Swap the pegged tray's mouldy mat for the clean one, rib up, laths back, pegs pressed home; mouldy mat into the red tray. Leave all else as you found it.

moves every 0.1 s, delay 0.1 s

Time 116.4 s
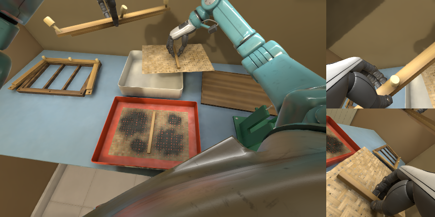C557 R513585381493600500400493500009t515533625i524556625m507558626e573556325 L459539357502600508555505417024t516473624i524435625m507435625e432521277 E474557

B506508503
B505508503
B505507503
B505506503
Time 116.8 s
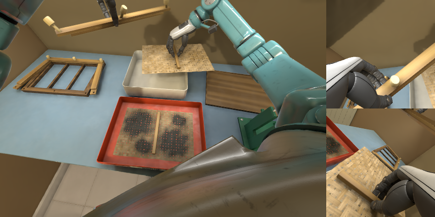C557 R513585381493600500400493500009t515533625i524556625m507558626e573556325 L459539357502600508555505417024t515473624i524435625m507435625e432521277 E474557

B504506503
B504505502
B503504502
B502503501
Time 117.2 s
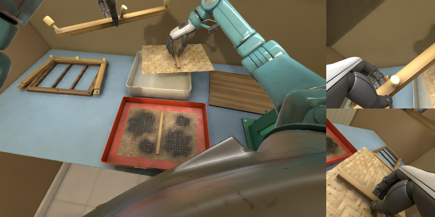C557 R513585381493600500400493500009t515533625i524556625m507558626e573556325 L459539357502600508555505417024t515473624i524435625m507435625e432521277 E474557

R501500500
B501501500
hold
hold
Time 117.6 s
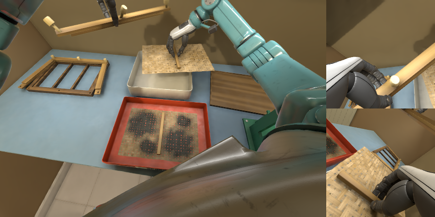C557 R513585381493600500400493500009t515533625i524556625m507558626e573556325 L459539357502600508555505417024t515473624i524435625m507435625e432521277 E474557

hold
B500501501
B501502501
B502502501
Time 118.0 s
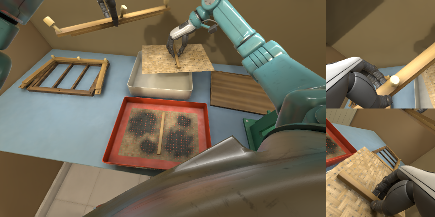C557 R513585381493600500400493500009t515533625i524556625m507558626e573556325 L459539357502600508555505417024t515473624i524435625m507435625e432521277 E474557

B502502501
B501502501
B501502501
B502503501
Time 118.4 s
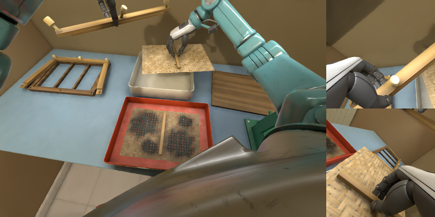C557 R513585381493600500400493500009t515533625i524556625m507558626e573556325 L459539357502600508555505417024t515473624i524435625m507435625e432521277 E474557

B502503501
B502503501
B502503501
B503503501
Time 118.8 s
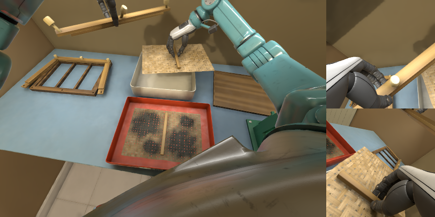C557 R513585381493600500400493500009t515533625i524556625m507558626e573556325 L459539357502600508555505417024t515473624i524435625m507435625e432521277 E474557

B503504502
B503504502
B503504502
B503504501
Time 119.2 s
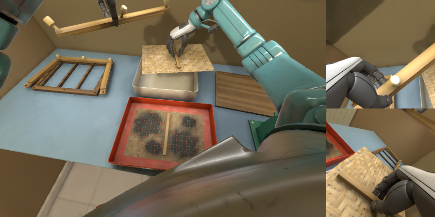C557 R513585381493600500400493500009t515533625i524556625m507558626e573556325 L459539357502600508555505417024t515473624i524435625m507435625e432521277 E474557

B503504501
B503504502
B503504502
B503504502
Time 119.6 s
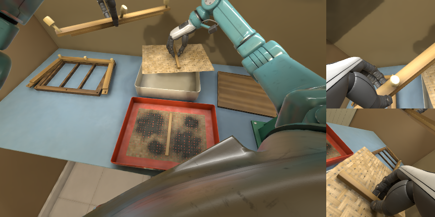C557 R513585381493600500400493500009t515533625i524556625m507558626e573556325 L459539357502600508555505417024t515473624i524435625m507435625e432521277 E474557

B503504502
B503505502
B503505502
B503504502
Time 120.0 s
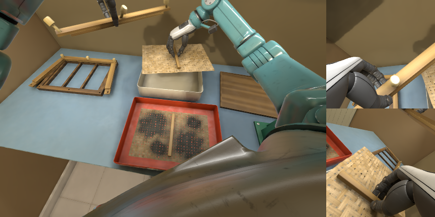C557 R513585381493600500400493500009t515533625i524556625m507558626e573556325 L459539357502600508555505417024t515473624i524435625m507435625e432521277 E474557

B503504501
B503504501
B503504502
B503504502
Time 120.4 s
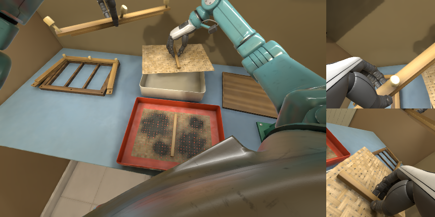C557 R513585381493600500400493500009t515533625i524556625m507558626e573556325 L459539357502600508555505417024t515473624i524435625m507435625e432521277 E474557

B503504501
B503504501
B502503502
B502503502
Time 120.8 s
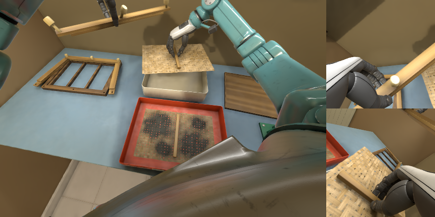C557 R513585381493600500400493500009t515533625i524556625m507558626e573556325 L459539357502600508555505417024t515473624i524435625m507435625e432521277 E474557

B502503501
B502503501
B502503501
B502502501
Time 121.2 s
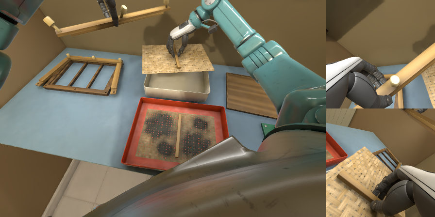C557 R513585381493600500400493500009t515533625i524556625m507558626e573556325 L459539357502600508555505417024t515473624i524435625m507435625e432521277 E474557

B502502501
hold
B501502501
Lt500482495
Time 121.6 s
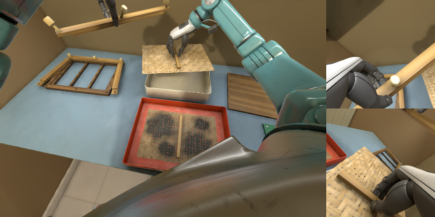C557 R513585381493600500400493500009t515533625i524556625m507558626e573556325 L459539357502600508555505417024t515473624i524435625m507435625e432521277 E474557

B501501500
hold
hold
hold
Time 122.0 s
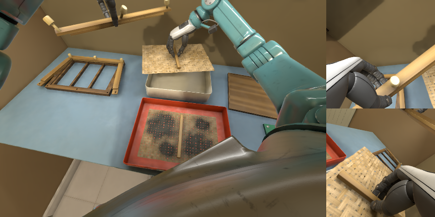C557 R513585381493600500400493500009t515533625i524556625m507558626e573556325 L459539357502600508555505417024t514473624i524435625m507435625e432521277 E474557

B500501501
B501502501
B502503501
B503504501
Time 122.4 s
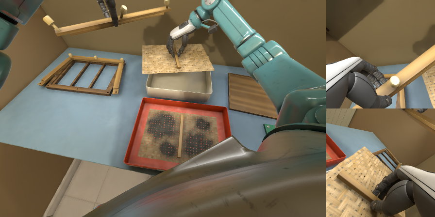C557 R513585381493600500400493500009t515533625i524556625m507558626e573556325 L459539357502600508555505417024t514473624i524435625m507435625e432521277 E474557

B504505502
B504506503
B505507503
Lt502482495 B505507503
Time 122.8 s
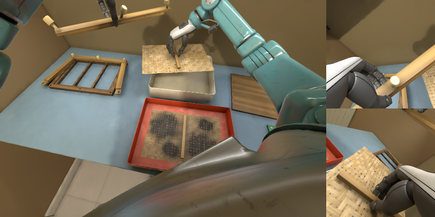C557 R513585381493600500400493500009t515533625i524556625m507558626e573556325 L459539357502600508555505417024t514473624i524435625m507435625e432521277 E474557

B506507503
B506508503
B506508503
B506508503
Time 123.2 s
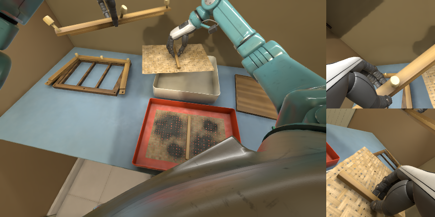C557 R513585381493600500400493500009t515533625i524556625m507558626e573556325 L459539357502600508555505417024t515473624i524435625m507435625e432521277 E474557

B506508504
B505508504
B505508503
B505507502
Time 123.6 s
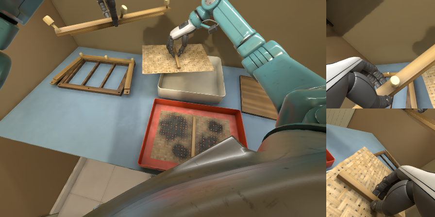C557 R513585381493600500400493500009t515533625i524556625m507558626e573556325 L459539357502600508555505417024t515473624i524435625m507435625e432521277 E474557

B504506502
B504505502
B503504502
B502503502
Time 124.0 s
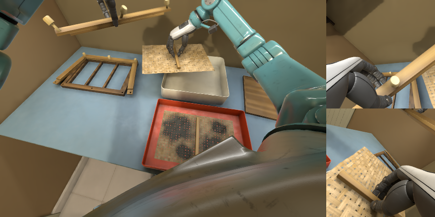C557 R513585381493600500400493500009t515533625i524556625m507558626e573556325 L459539357502600508555505417024t515473624i524435625m507435625e432521277 E474557

Lt503482495 B502502501
hold
hold
hold
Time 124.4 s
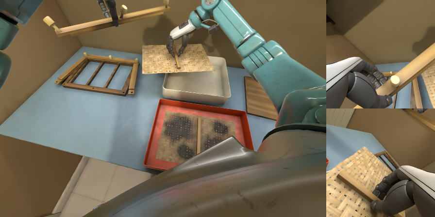C557 R513585381493600500400493500009t515533625i524556625m507558626e573556325 L459539357502600508555505417024t515474624i524435625m507435625e432521277 E474557

B500501501
B501502501
B502502501
B502503501
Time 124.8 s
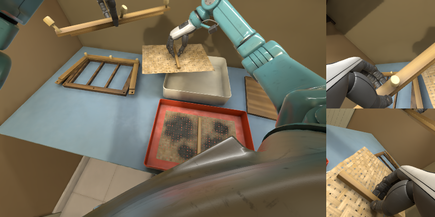C557 R513585381493600500400493500009t515533625i524556625m507558626e573556325 L459539357502600508555505417024t515473624i524435625m507435625e432521277 E474557

B502503501
B502503501
B502503501
B502503501
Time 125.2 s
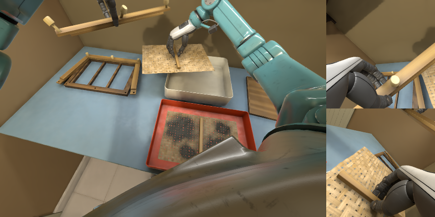C557 R513585381493600500400493500009t515533625i524556625m507558626e573556325 L459539357502600508555505417024t515474624i524435625m507435625e432521277 E474557

B503504501
B503504502
B503504502
B503504502
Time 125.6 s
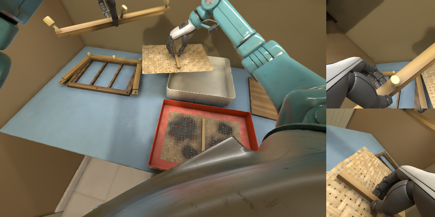C557 R513585381493600500400493500009t515533625i524556625m507558626e574556325 L459539357502600508555505417024t515474624i524435625m507435625e433521277 E474557

B503504502
B503504502
B503504501
B503504501
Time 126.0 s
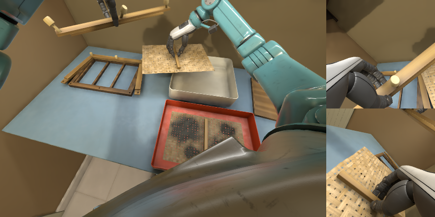C557 R513585381493600500400493500009t515533625i524556625m507558626e573556325 L459539357502600508555505417024t515474624i524435625m507435625e433521277 E474557

B503504502
B503504502
B502504501
B502503501
